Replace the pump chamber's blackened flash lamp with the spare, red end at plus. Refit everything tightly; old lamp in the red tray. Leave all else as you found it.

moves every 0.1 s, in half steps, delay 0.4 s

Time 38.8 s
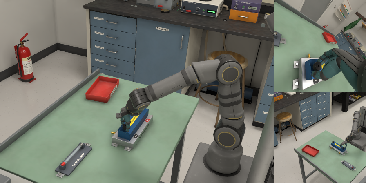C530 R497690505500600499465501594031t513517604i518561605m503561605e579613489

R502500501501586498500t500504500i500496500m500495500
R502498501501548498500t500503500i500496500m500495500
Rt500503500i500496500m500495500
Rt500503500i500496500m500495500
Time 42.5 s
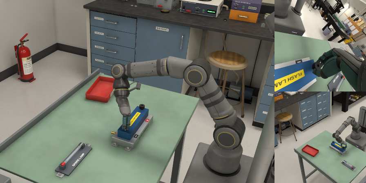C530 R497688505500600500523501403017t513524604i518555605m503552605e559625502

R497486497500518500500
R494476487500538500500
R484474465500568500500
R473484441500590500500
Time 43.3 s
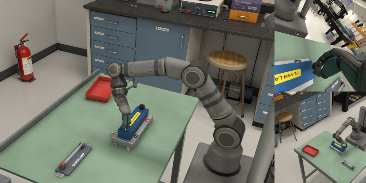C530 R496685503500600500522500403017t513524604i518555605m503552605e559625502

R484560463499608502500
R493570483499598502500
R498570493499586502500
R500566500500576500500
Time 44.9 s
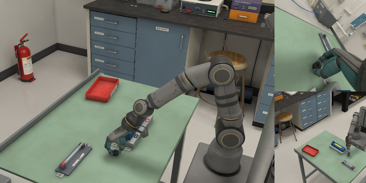C530 R488707485500600500402500478017t513524604i518555605m503552605e576614488

R501502503
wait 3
Rt500510497i500491498m500496498
Rt500504499i500497499m500499499
Rt500499500i500501500m500501500
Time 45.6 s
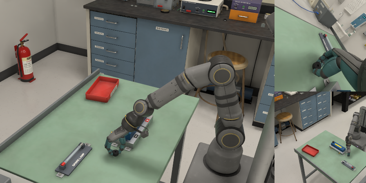C530 R488707485500600500402500478017t513524604i518555605m503551605e576614488

Rt500499500i500502500m500502500
Rt500498500i500502500m500502500
R499500502t500498500i500502500m500503500
Rt500495500i500505500m500506500
Rt500496500i500504500m500507500
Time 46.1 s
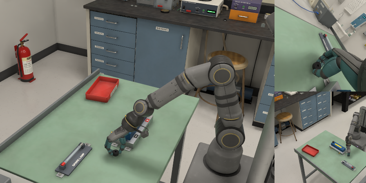C530 R488707485500600500402500478019t513522604i518556605m503552605e576614488

Ri499502500
hold
hold
hold
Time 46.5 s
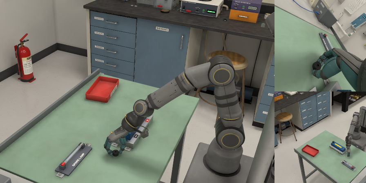C530 R488707485500600500402500478027t513519604i518560605m503557605e576614488

R499494502500504500500
R500478500501518498500
R500458500501536498500
R500440500500550500500
R500428500499560502500
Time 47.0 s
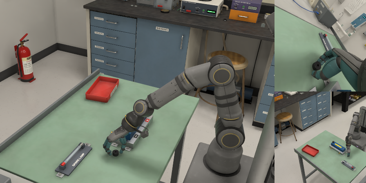C530 R488707485500600500402500478031t513518604i517561605m503561605e576614488

R499422502499564502500
R503416511500578500500
R507406525500596500500
R515412551501614503500
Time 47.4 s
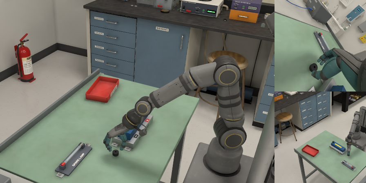C530 R488701485501600500400501496031t513518604i517561605m503561605e580613485

R529430581503626503500
R542456610503632503500
R554478631502634501500
R561492642500634500500
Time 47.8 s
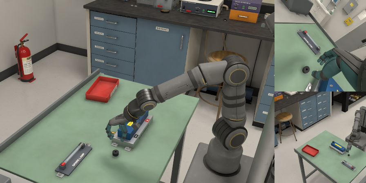C530 R489688486502600499408502538031t513518604i517561605m503561605e586612484

R565498645501634498500
R565500645501632498500
R563502642501630498500e425520497
R560502633501622498500
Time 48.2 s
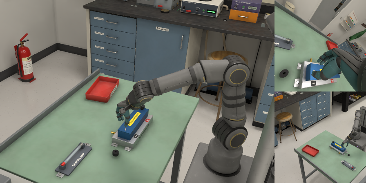C530 R496680503500600500455500589031t513518604i517561605m503561605e586612484

R554502620501610498500
R545502601501594498500
R535504581500580500500
R525508559500562500500
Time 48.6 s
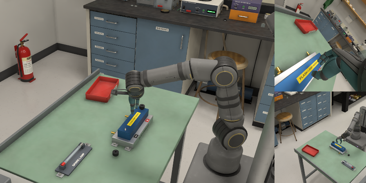C530 R506680526500600499526501597031t513518604i517561605m503561605e578613484

R516512541500546500500
R511514525500528500500
R506510514501516498500
hold
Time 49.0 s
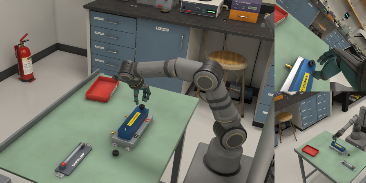C530 R513680541500600500571500571031t513518604i517561605m503561605e566618486

hold
R502500501500500500500
hold
hold
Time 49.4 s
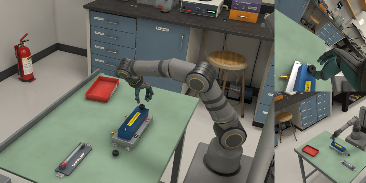C530 R514682545500600500581500559031t513518604i517561605m503561605e561621488

R500512500500518500500
R499524502500538500500
R499536502500554500500
R499538502500560500500
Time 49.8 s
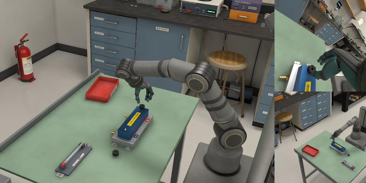C530 R515682545500600500582500558031t513518604i517561605m503561605e560621488

R498534499500554500500
R500526500500542500500t500502500i500497500m500497500
R500516500500526500500t500505500i500495500m500495500
Rm500495500
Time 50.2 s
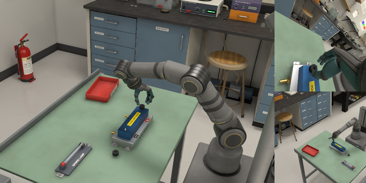C530 R515686545500600500591500541031t513518604i517561605m503561605e557624489

Rt500504500i500495500m500495500
Rt500499500i500495500m500495500
Ri500495500m500495500
Ri501500500m500495500
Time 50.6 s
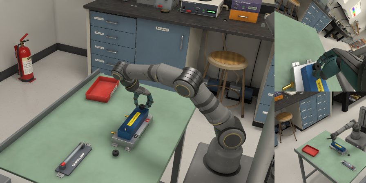C530 R514690545500600500598500519025t513520604i517558605m503558605e551629492

R499500502m500495500
Rt500509499i500493498m500498499
Rt501516496i499488496m501496497
Ri499489497
Rt502516495i499488496m501494497
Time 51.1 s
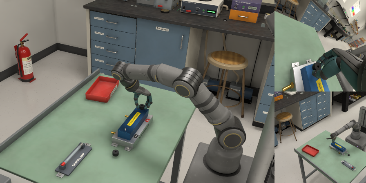C530 R515690545500600500598500518021t513520604i518555606m503551606e551629492

Rt502516495i499487496
hold
Rt502518494i499486495m500493497
Rt503521493i500484494
Rt503522493i500483494m500492497
Rt503519494i499485495m500493498
Rt503522492i498484494m500493497
R499500502500480500500
R499500502499442502500t503515496i499488496m501496498
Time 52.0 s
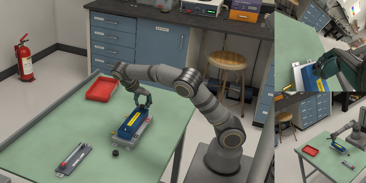C530 R515690545500600500598500518017t512523604i518553605m503551605e551629492

R501500503499400502500t503516495i499487495
R501500503500366500500
R499500504500348500500t502515495i500488496
R499500502500340500500t502517495i500488496
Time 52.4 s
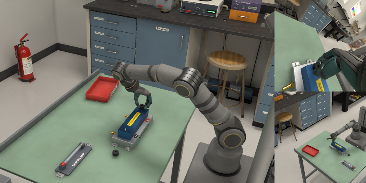C530 R515690545500600500597500523016t512523604i518553605m503550605e551629492

R497500501500338500500t502520494i500487495m500495498
R497500501500338500500t502522493i499485495
R498500499500346500500t502523492i499485494m500495498
R498500499500360500500
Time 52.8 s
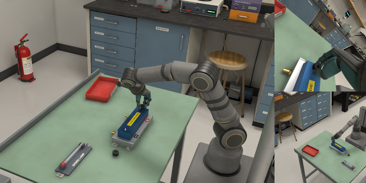C530 R515690546500600500560500580017t513522604i518553605m503550605e563620487

R499500497500372500500i499484494
R498500499501386503500e555498520
R497498501501396503500t502520493i498482493m501494497
R497498501501404503500e531504541
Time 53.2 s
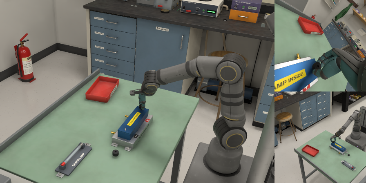C530 R515690546500600499477501597016t513523604i518553605m503550605e585612488

R497496501501404503500
R497496501499394502500e552528607
R498498499498384499500
R498500499498368499500
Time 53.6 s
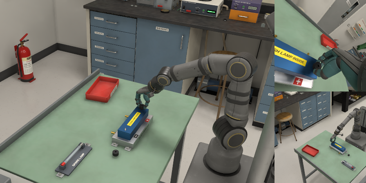C530 R514690546501600500423501564016t513524604i518554606m503551605e595611491

R498500499498356499500
R498500499500346500500
R501500498500340500500
R501500498500338500500
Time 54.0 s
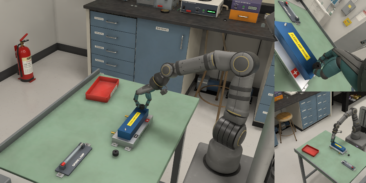C530 R514690546500600501401500511017t513524604i517554606m503551605e603614505

R503500499499338497500
R502500501499360497500e380566539
R502498501499390497500t502519493i500484494m500495498
R502498501501430498500t501509498i500493498m500498499
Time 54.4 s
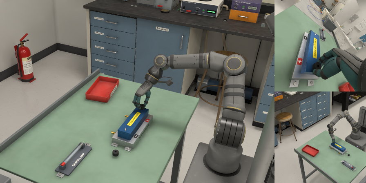C530 R514690546499600501425500434017t513523604i517554605m503551605e604631532

Rt499500500i499500500m500501500
R502498501500492500500t500499500i499501500
R501498503500508500500t500499500i500502500m500502500
R501496503500532500500t500498500i500502500m500503500
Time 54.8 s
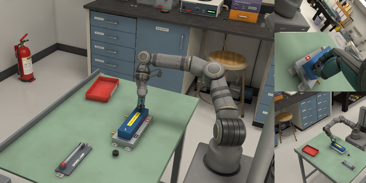C530 R514690545500600500490500400017t513523604i518553605m503551605e587644541

R501496503500556500500t500497500i500504500m500504500
R501496503500590500500t500495500i500505500m500509500e578452481
R500496500500622500500t500498500m500507500
R500496500500644500500
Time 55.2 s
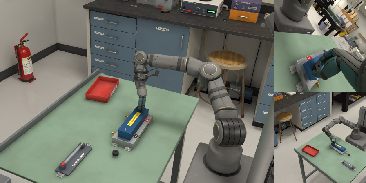C530 R514691545500600500497500400021t512521604i517556605m503553605e583645541

R502498501500658500500
R501498503497662501500
R501498503497662501500i501500500e521384337
R501500503499652502500
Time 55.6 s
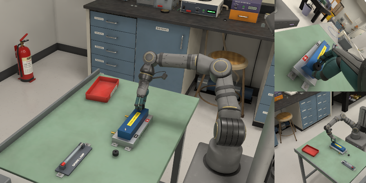C530 R514690545500600501450501413031t512517604i517561605m503561605e593639539

R501502503500636500500e451418325
R501506504500622500500e446450354
R501508503500612500500
R501508503500604500500
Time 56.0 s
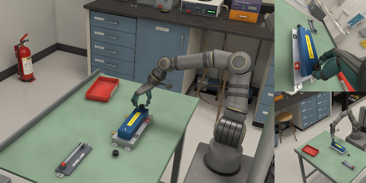C530 R514689545500600500401500483031t512517604i518561605m503561605e606623522

R500508500500600500500
R497504501499606502500
R497500501501618503500
R497496503503634503500
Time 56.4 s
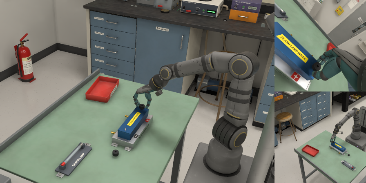C530 R515690546501600500413501549031t512517604i518561605m503561605e598612496

R496494505504646501500
R497496503504656501500
R498498499502660501500
R501500498502662501500
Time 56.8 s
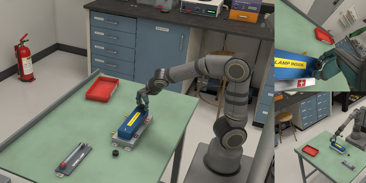C530 R515691545501600499455502589031t512517604i518561605m503561605e592611490

R501500498502662501500
R501500498500654500500t500503501i500496500m500497501
R499500497501632498500t500504501i500494500m500496501
R499500497499600497500t500505500m500496500
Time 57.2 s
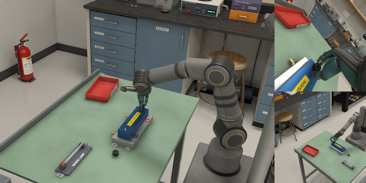C530 R515690546500600500537501593031t512517604i518561605m503561605e575614487

R498500499499560497500t500506500i500494500m500494500
R500500500t500501500i500494500m500494500
R500500500500510500500i500499500
Rm500494499
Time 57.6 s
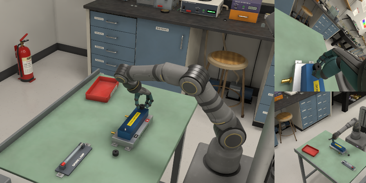C530 R514690546500600500593500536025t512520605i518557606m503559606e556625489

Rm500494499
R500500500499498502500t501508498i499493498m501498499
R499500502499472502500t502515496i499489497m501497498
R499500502500432500500t502519495i499487496m501495498
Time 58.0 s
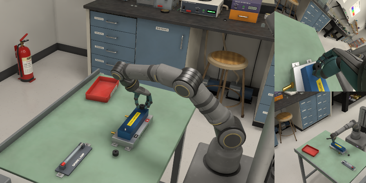C530 R514690545501600500598499518021t512521605i518555606m503553606e551629492

R501498503500390500500t501515496i499489497m500495498
R501498503500362500500t501514496
R501498503500348500500i499490497m500496498
R499498502500342500500t501515496i499489497
